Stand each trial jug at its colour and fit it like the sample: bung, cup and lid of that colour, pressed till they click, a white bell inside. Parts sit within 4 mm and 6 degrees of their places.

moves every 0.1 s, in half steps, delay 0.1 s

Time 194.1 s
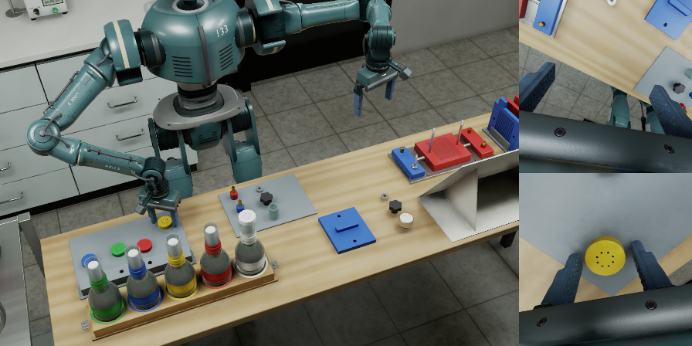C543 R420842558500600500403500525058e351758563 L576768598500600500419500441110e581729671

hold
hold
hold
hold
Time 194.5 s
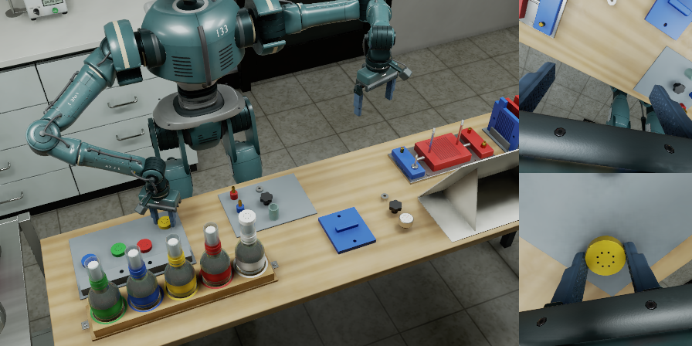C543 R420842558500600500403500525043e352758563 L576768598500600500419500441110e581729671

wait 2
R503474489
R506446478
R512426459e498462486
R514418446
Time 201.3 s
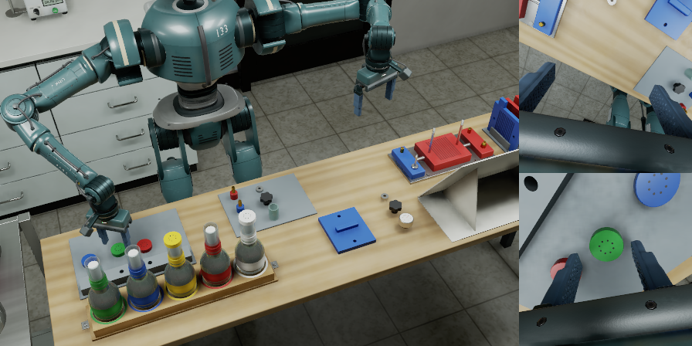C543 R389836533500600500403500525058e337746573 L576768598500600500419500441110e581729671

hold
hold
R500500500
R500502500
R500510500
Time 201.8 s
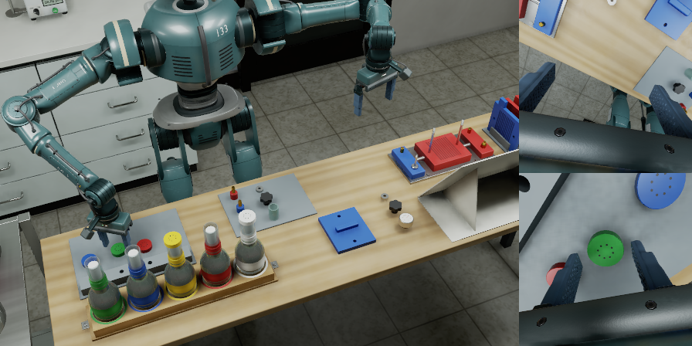C543 R389837533500600500403500526058e337747573 L576768598500600500419500441110e581729671

R501518502
R501522502
R502520499
hold
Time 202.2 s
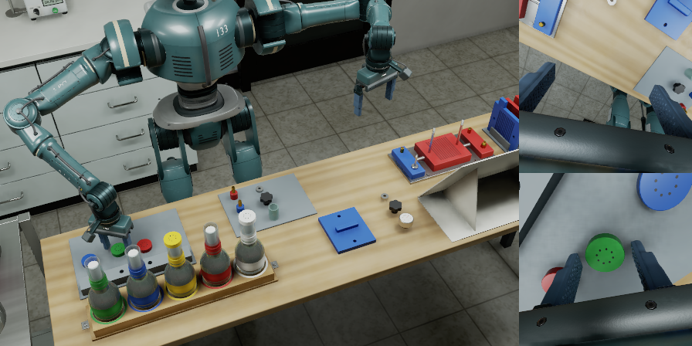C543 R389841533500600500403500526058e338748572 L576768598500600500419500441110e581729671

R500504500
R498500501500500500475
hold
hold
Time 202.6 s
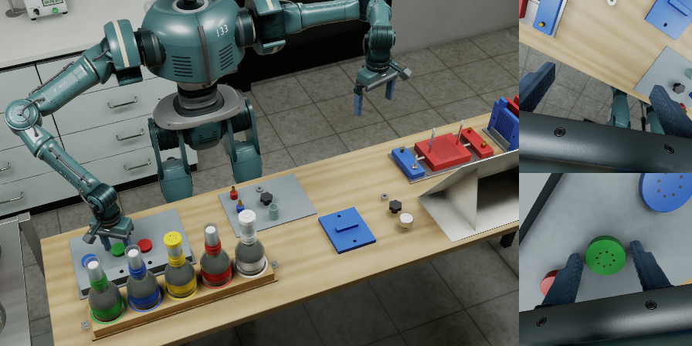C543 R389842533500600500403500525052e338748572 L576768598500600500419500441110e581729671

hold
hold
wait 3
R499472490
R500440477
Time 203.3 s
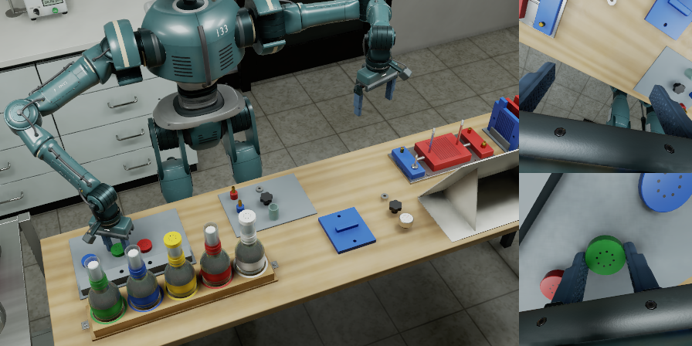C543 R389842533500600500403500525043e338748572 L576768598500600500419500441110e581729671

R500416461
R499406451
R499404444
R501404442501500502500e510474483
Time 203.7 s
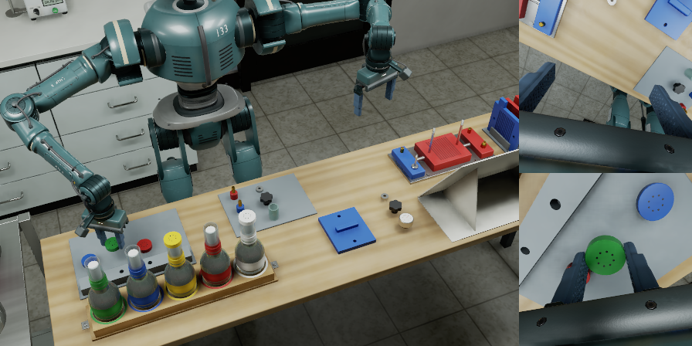C543 R389823524500600500403501526043e337743571 L576768598500600500419500441110e581729671

R500404440
R501404437
R503406437
R502410433
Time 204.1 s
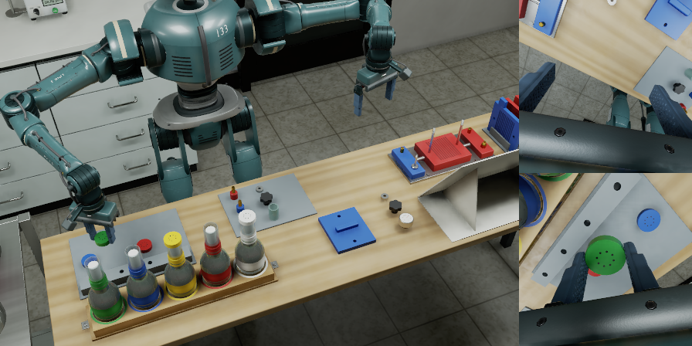C543 R389804512500600500403500526043e340739567 L576768598500600500419500441110e581729671

R503416429
R507422421
R511444410
R513468405e583480446
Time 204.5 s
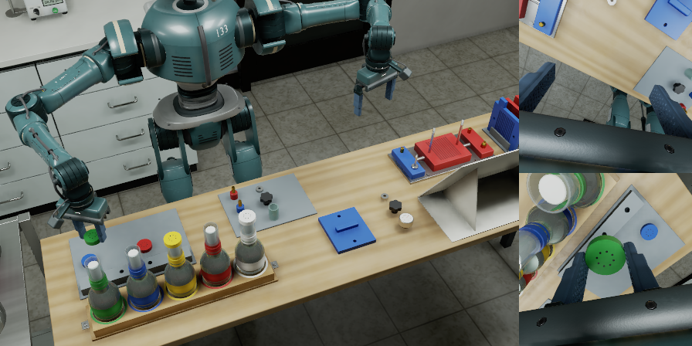C543 R390785496500600500403500526043e349735559 L576768598500600500419500441110e581729671

R514490422e579484454
R509502444
R504506470
hold
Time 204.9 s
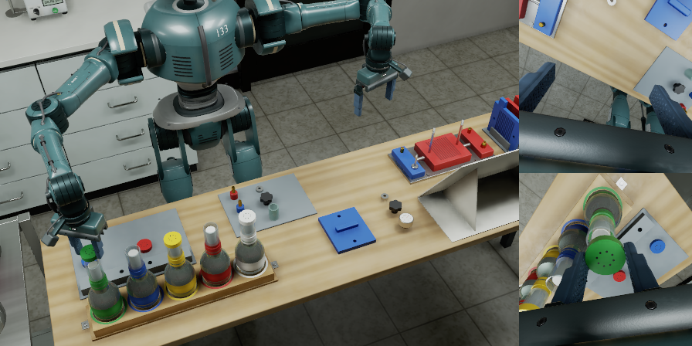C543 R392781480500600501403500526043e365732549 L576768598500600500419500441110e581729671

R499502498
hold
hold
R501510502
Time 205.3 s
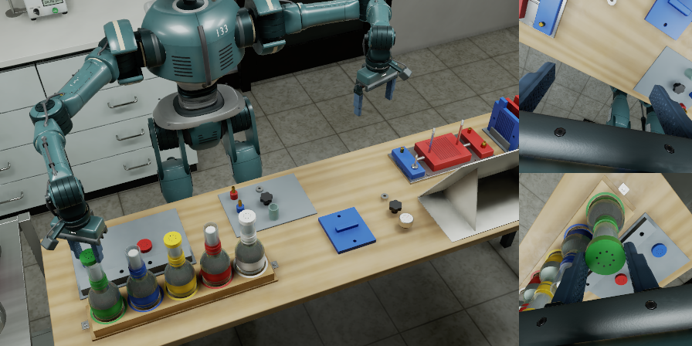C543 R392782478500600500403500526043e367732549 L576768598500600500419500441110e581729671

R501518502
R501520502
R500522500
R500526500
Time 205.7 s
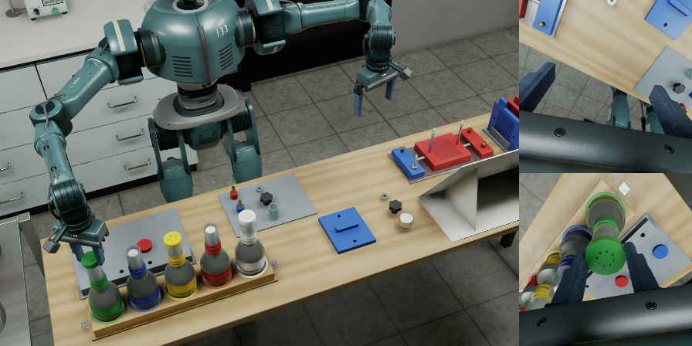C543 R392786479500600500403500526043e366734549 L576768598500600500419500441110e581729671

R500528500
R500528500
R500534500
R499536498
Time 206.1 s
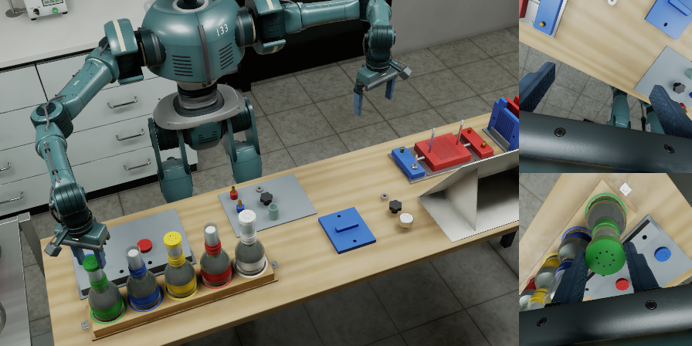C543 R392788479500600498403500526043e366735549 L576767599500600500419500441110e581729671

hold
hold
R500524500
R500514500
R500504500
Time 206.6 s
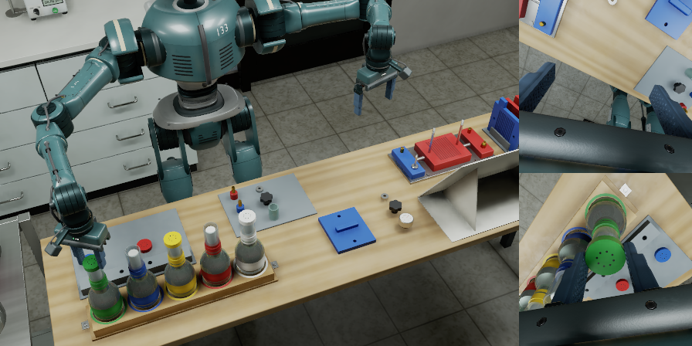C543 R392788479500600499403500526043e366735549 L576768598500600500419500441110e581729671

R500498500
R500496500
hold
hold
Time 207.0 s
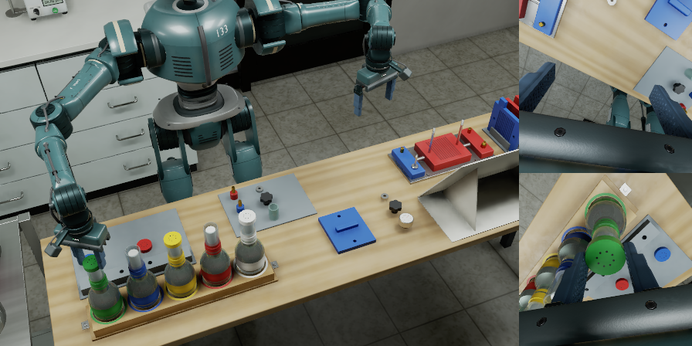C543 R393788479500600499403500525043e366735549 L576768598500600500419500441110e581729671

R500496500502500499510
R500496500502500499509
hold
hold
R499490502501500502504
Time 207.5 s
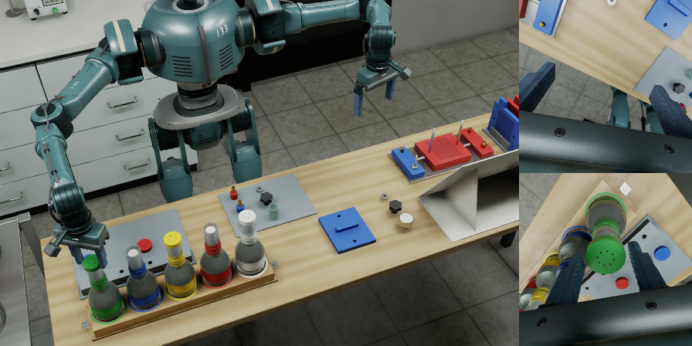C543 R392787479501600500403501525052e367735549 L576767598500600500419500441110e581729671

R499470502
R491466519500500500505
R478478548e436488530
R466500572
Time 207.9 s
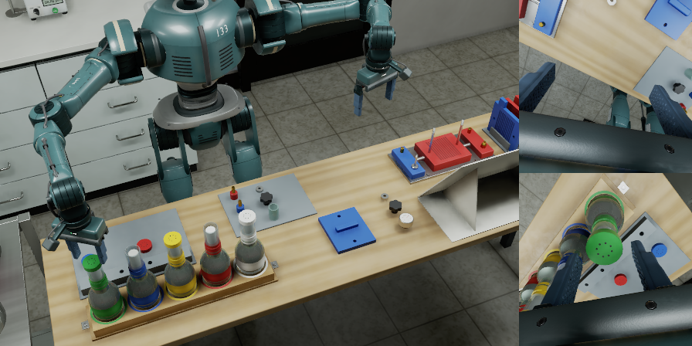C543 R392782480500600500403500525058e365733550 L576768598500600500419500441110e581729671

R461520583
R462544581
R466564572
R469580560
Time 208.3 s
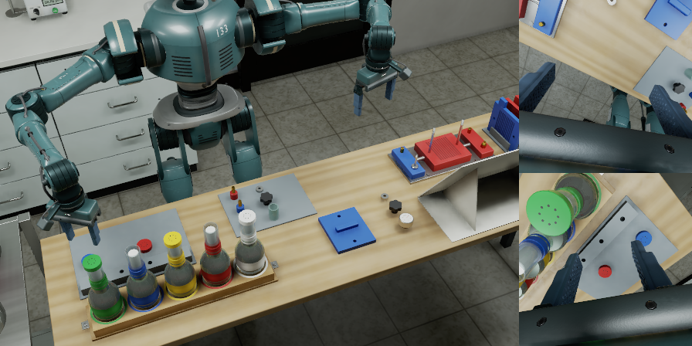C543 R383788499500600500403500525058e343736564 L576768598500600500419500441110e581729671

R472588549
R473592547
R471590547
R471588547
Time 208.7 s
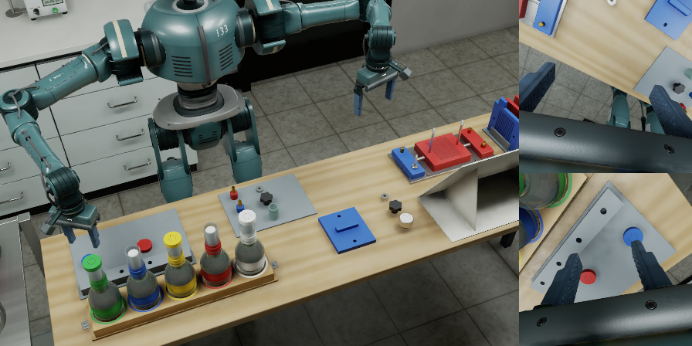C543 R377807510500600500403500525058e336740572 L576768598500600500419500441110e581729671

R472586549
R475586546
R478586541
R485576529e501510502
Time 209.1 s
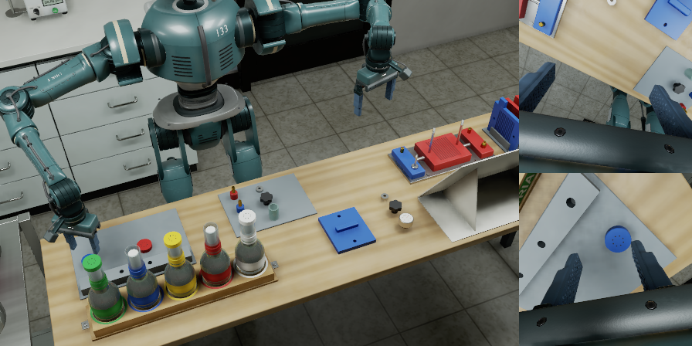C543 R371826520500600500403500525058e333742577 L576768598500600500419500441110e581729671

R492558517e505506495
R497534505
R501514502
hold
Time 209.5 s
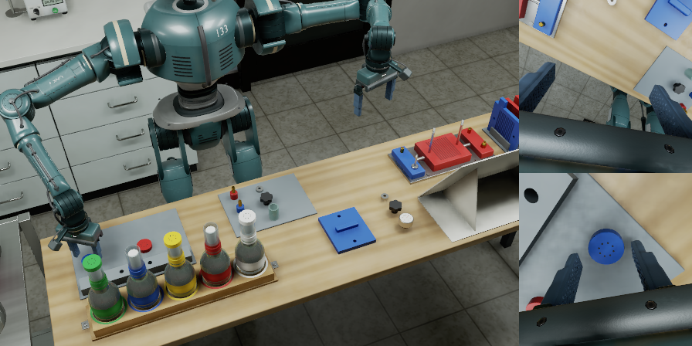C543 R370837523500600500403500525058e334744576 L576768598500600500419500441110e581729671

R500500500
hold
R500504500
R498514501
R498522501
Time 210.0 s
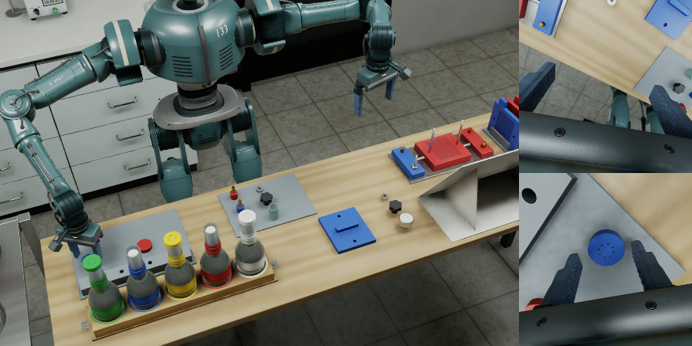C543 R370838524500600500403500525058e334744576 L576768598500600500419500441110e581729671

R498522501
R500514500
R500506500
hold
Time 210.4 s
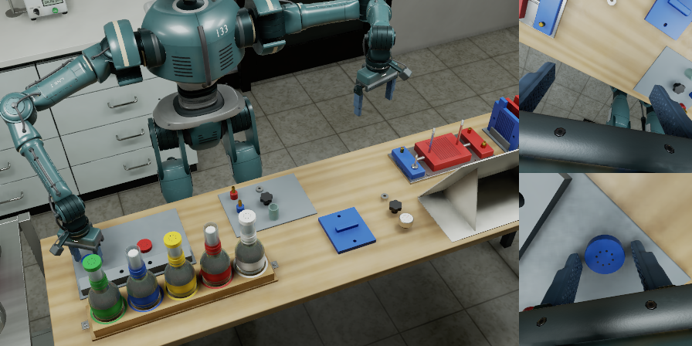C543 R369841524500600500403500525058e335745575 L576768598500600500419500441110e581729671

R500500500500500500475
hold
hold
hold
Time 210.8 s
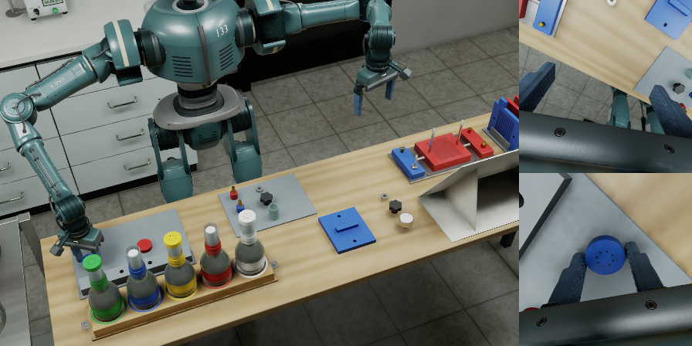C543 R369842524500600500403500525043e335745575 L576768598500600500419500441110e581729671

hold
hold
R501472498
R507444494
R517422485
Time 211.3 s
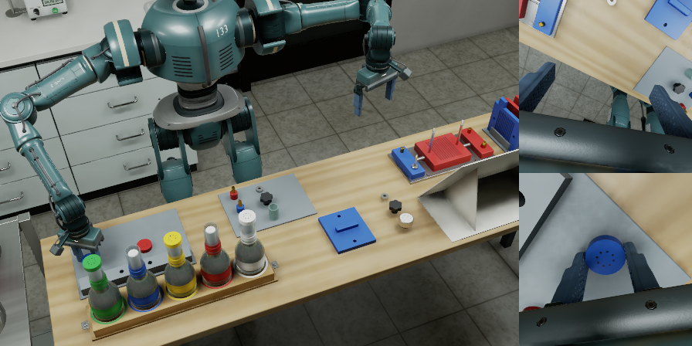C543 R370838523500600500403500525043e333744576 L576768598500600500419500441110e581729671

R529412476
R539408467
R544412463
R548416462
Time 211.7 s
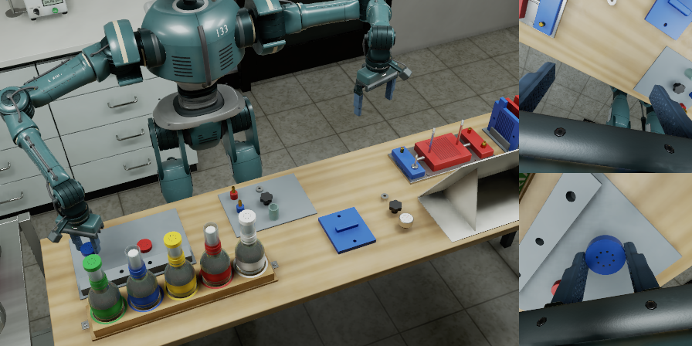C543 R376819517500600500403500525043e335741574 L576768598500600500419500441110e581729671

R552418461
R553420459e535486459
R553422459e538482458
R554424456e544482457
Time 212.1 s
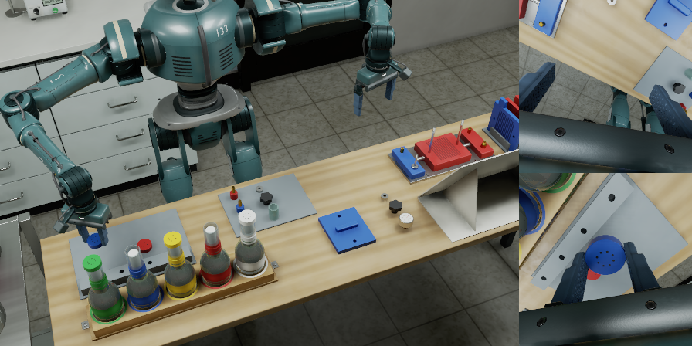C543 R386803510500600500403500525043e340739567 L576768598500600500419500441110e581729671

R558428455
R563432452
R567440449
R568460446
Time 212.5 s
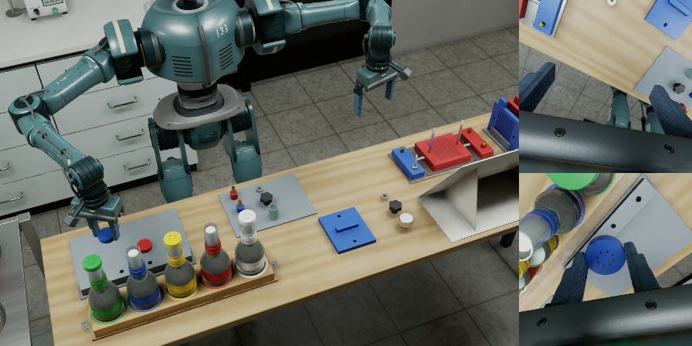C543 R399787500500600501403500525043e352735557 L576768598500600500419500441110e581729671

R568478446
R556494456
R539504469
R519506485
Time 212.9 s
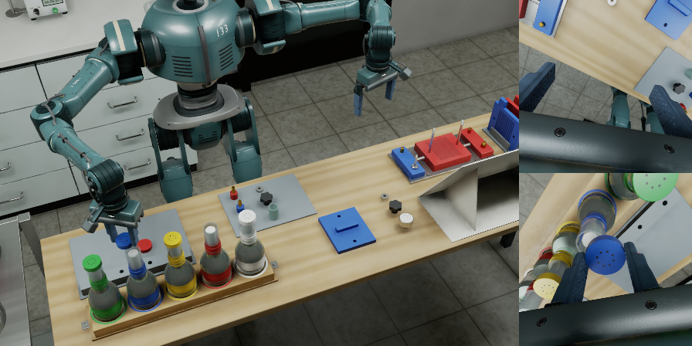C543 R414781488500600501403500525043e371733547 L576768598500600500419500441110e581729671

hold
hold
hold
hold
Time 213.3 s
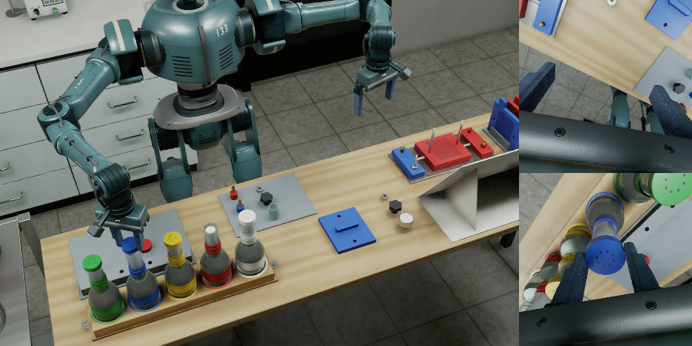C543 R415782487500600500403500525043e372733547 L576768598500600500419500441110e581729671

R500508500
R500516500
R500520500
R500520500
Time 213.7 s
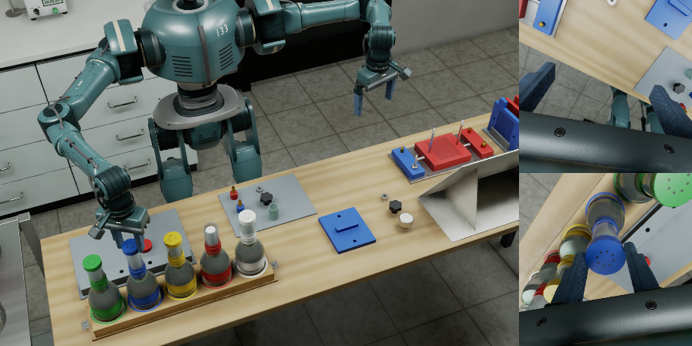C543 R415784487500600500403500525043e372734547 L576768598500600500419500441110e581729671

R500524500
R500530500
R502530499e500504500
R500534500
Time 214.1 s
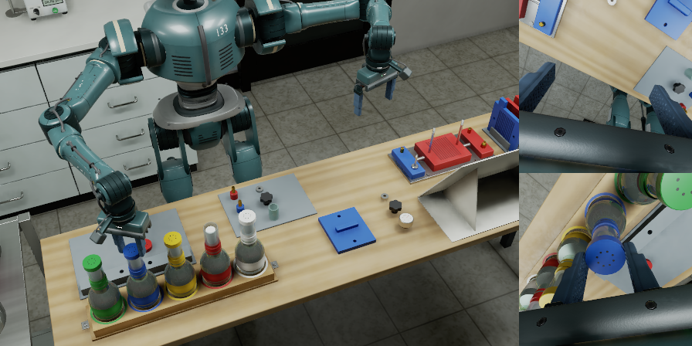C543 R416788487500600500403500525043e372736547 L576767598500600500419500441110e581729671

R499536498
R499536498
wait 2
R499524498
R499512498
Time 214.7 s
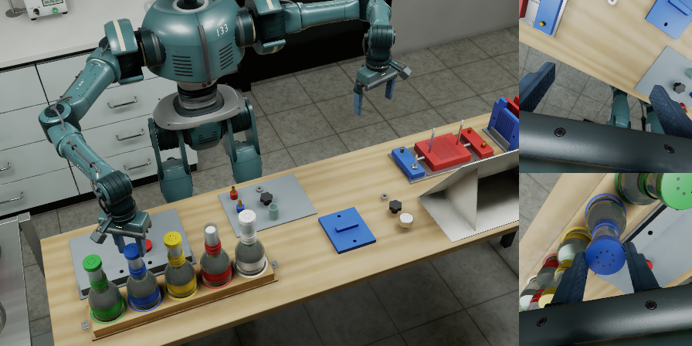C543 R416788487500600499403500526043e372735547 L576768599500600500419500441110e581729671

R499504498
R500496500
hold
R500496500
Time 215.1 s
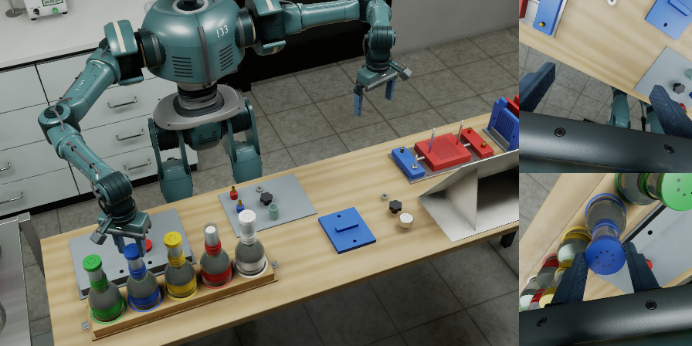C543 R416788487500600500403500525043e372735547 L576768598500600500419500441110e581729671

hold
hold
R500500500500500500500
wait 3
R500500500500500500510
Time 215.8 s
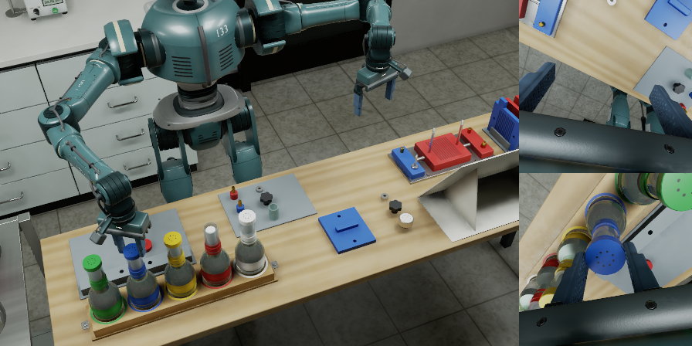C543 R416788487500600500403500525043e371735547 L576767598500600500419500441110e581729671

R500500500500500500508
hold
hold
R501492502500500500505
